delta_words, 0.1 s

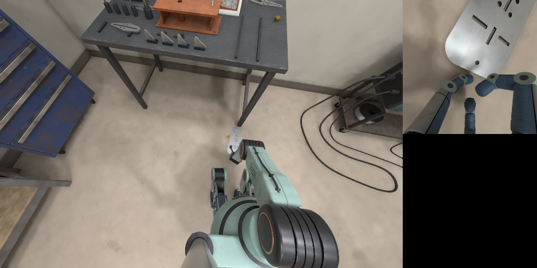R 299 1220 264, 19 95 26, 97 -13 -22, 10, tips 0 0 147, 17 9 108, -16 10 108. Base. Camera 1242, 0 93 37, 100 0 0

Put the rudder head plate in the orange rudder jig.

R down 4 away 1 tipaway 0t500500500i500500500m500500500 B500500500
